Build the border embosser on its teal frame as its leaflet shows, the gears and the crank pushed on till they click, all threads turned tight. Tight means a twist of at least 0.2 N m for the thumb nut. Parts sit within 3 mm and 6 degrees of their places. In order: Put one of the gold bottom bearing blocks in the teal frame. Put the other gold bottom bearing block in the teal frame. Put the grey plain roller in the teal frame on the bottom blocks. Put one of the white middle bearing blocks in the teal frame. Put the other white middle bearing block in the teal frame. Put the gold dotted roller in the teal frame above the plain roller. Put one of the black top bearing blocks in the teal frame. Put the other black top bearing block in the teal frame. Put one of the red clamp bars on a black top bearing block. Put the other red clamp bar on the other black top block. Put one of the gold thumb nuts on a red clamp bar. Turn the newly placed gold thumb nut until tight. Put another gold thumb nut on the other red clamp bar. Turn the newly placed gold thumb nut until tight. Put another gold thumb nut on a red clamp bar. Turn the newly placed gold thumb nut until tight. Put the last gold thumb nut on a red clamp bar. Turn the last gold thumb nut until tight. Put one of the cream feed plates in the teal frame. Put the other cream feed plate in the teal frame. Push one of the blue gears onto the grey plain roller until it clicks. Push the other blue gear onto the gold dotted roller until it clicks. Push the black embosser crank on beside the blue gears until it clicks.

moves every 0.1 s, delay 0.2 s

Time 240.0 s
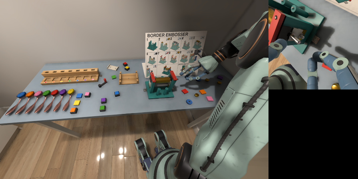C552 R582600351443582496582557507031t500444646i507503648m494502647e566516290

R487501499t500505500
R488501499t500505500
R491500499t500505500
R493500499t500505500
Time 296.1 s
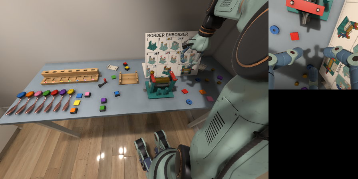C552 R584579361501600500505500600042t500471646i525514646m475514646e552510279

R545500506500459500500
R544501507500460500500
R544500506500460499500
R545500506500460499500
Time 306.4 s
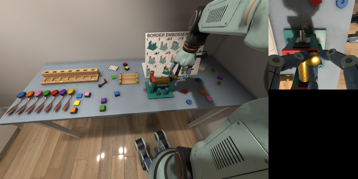C552 R560588343499600498457497410019t500483646i516509646m485508646e545505261

hold
hold
R500501500499524499500
R500501500499549499500
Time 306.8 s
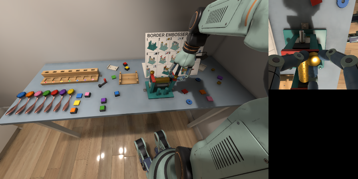C552 R560588343498600498457497410019t500483646i516509646m485508646e545505261

R500501500499559499500
R500501500499560498500
R499501500499559498500
R499501500499559499500
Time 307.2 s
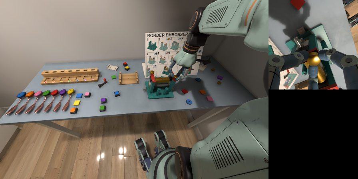C552 R560588343498600498405498468019t500483646i516509646m485509646e545505261

R499501500499560499500
R499501500499560499500
R499501500499560498500
R499501500499560498500
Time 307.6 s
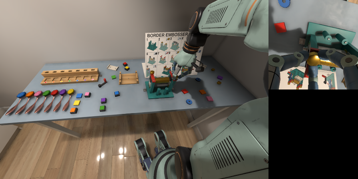C552 R560588343498600498416500554019t500483646i516509646m485508646e545505261

R499501500499560499500
R499501500500559499500i483493491m516493492
R499501501499560499500
R499501501499559499500
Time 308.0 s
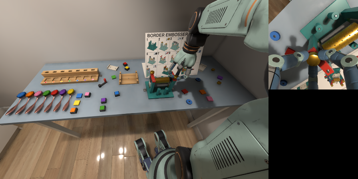C552 R560588343499600498489502599019t500483646i516509646m485508646e545505260

R499501501499560499500
R499501501499559498500
R500501501499560498500
R500501501500560499500
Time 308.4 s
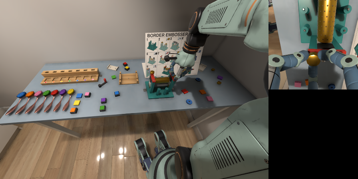C552 R560588343499600498562503579019t500483646i516509646m485508646e545505261

R500501501500560499500
R500501501499560498500
R500501501499558498500
R500501501500560499500
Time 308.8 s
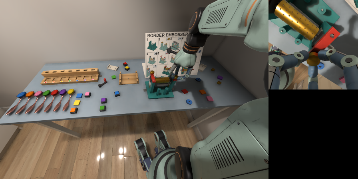C552 R560588343499600497599501490019t500483646i515509646m484508646e545505261

R500501500500560499500
R500501500499559499500
R500501500499560498500
R500501500499556498500
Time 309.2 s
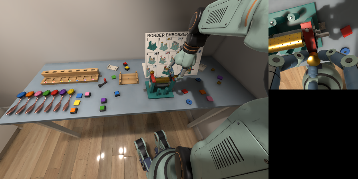C552 R560588343498600498555499416019t500483646i516509646m485509646e545505261

R500501500499534499500
R500501500499512500500
R500501500500502500500
hold
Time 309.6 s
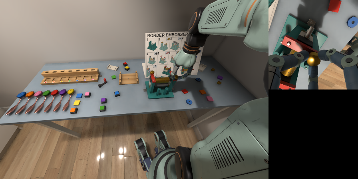C552 R560588343499600497505498400019t500483646i516509646m485509646e545505261

Rt500509496i487494494m513494494
Rt500503498i496498498m504498498
Rt500499500i501500500m499500500
Rt500497500i502502500m497502500
Rt500495500i503502500m496502500
hold
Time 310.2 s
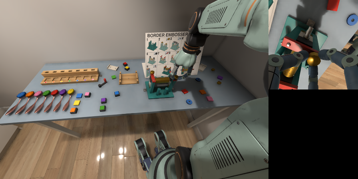C552 R560588343499600498504498400023t500481646i518510646m483510647e545505261

Rt500498500i502501500m497502500
Rt500498501
R500500500500496500500i501501500
R500500500500475501500
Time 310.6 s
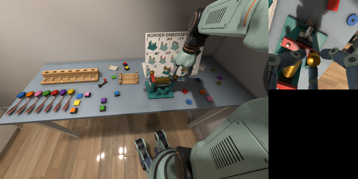C552 R560589343499600498504498400030t500477646i520512646m480512647e545505261

R500500500500453501500t500499500
R500500500501444501500i501500500
R500500500501441502500
R500500500501441502500
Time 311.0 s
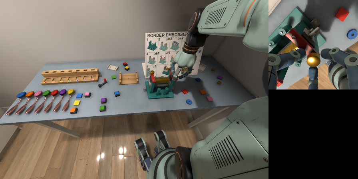C552 R560589343499600498567499425032t500476646i521512646m479512647e545505261

R500500500501440502500
R500500500501440501500
R500500500501440501500
R500500500500441502500
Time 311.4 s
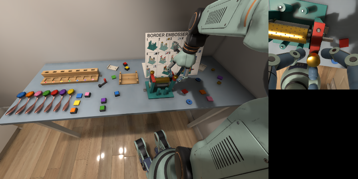C552 R560589343499600498600501495033t500476646i521512646m479512647e545505261

R500500500500442502500
R500500500501441501500
R500500500501441501500
R500500500501441502500
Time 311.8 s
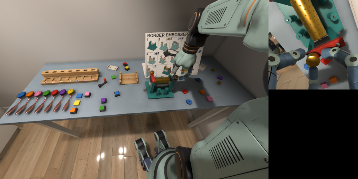C552 R560589343499600498567502574033t500476646i521512646m479512647e545505261

R500500500500441502500
R500500500501441501500
R500500500501442501500
R500500500501441501500
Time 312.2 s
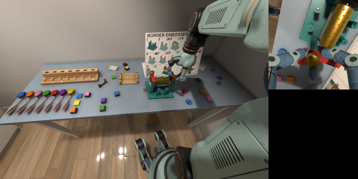C552 R560589343498600498484502599033t500476646i521512646m479512647e545505261

R500500500500440501500
R500500500500441501500
R500500500501440502500
R500500500501441502500
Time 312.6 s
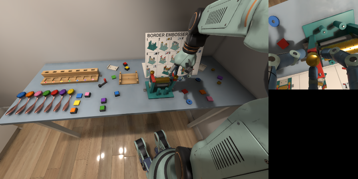C552 R560588343499600498414500550033t500476646i521512646m479512647e545505261

R500500500501441501500
R500500500501440501500
R500500500501441501500
R500500500501442501500
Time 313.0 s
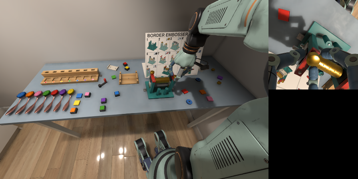C552 R560588343498600498411497454033t500476646i521512646m479512647e545505261

R500500500501444501500t500504500i496498500m504497500
R500500500500465501500
R500500500500487500500t500504500m504498500
R500500500500498500500t500504500i496498500m505498500
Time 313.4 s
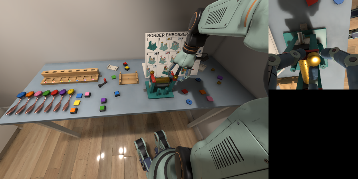C552 R560589343498600497456497410026t500479646i518511646m482510647e545505261

Rt500504500i496498500m505498500
Rt500502500i501500500m505497500
Rt500503499i496498498m504497498
Rt500507496i489494494m510494494
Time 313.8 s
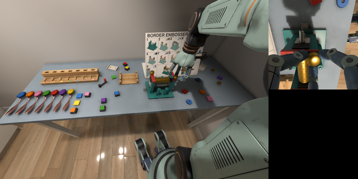C552 R560588343498600497457497410022t500481647i518510647m484509648e545505261

R500501500500504500500t500509496i487493494m511493493
R500500500500525499500
R500500500500547499500i489494495
R500500500499557499500t500509496i488493494m511493493
R500500500499560499500t500510495i486493493m513492492
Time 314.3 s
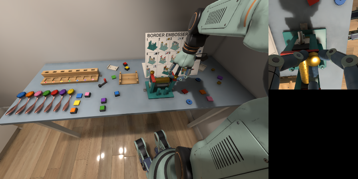C552 R560589343498600498428498431020t500482646i516509646m485509646e545505261

R500500500499559499500t500512495i485492492m514491492
R500500500499559499500i484492492m514491492
R500500500499559498500
R500500500499558498500t500512494
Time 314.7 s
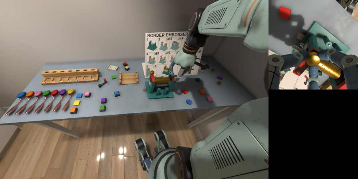C552 R560589343498600498400498502019t500482646i516509646m486508646e545505261

R500500499499560499500
R500500500499560499500
R499500500499559499500
R499500500499559499500
